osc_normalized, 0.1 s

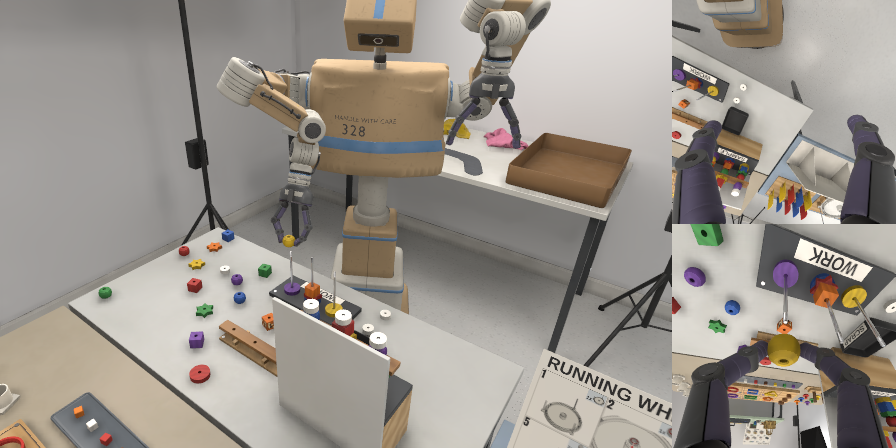R 380 -205 988, 43 -11 -90, 26 97 0, 28, tips 0 -23 146, 0 22 146. L 375 252 1284, 3 0 -100, -1 100 0, 126, tips 0 75 146, 0 -74 147. Base. Camera 1410 30 1630, -87 -9 -49, -11 99 1

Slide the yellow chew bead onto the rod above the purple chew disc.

[0.002, -0.002, -0.001, 0.000, 0.000, 0.000, 0.79, 0.000, 0.000, 0.000, 0.000, 0.000, 0.000, 0.003, -0.003, 0.000, 0.000, 0.000, 0.000, -1.00, 0.000, 0.000, 0.000, 0.000, 0.000, 0.000, 0.000, 0.000, 0.000]
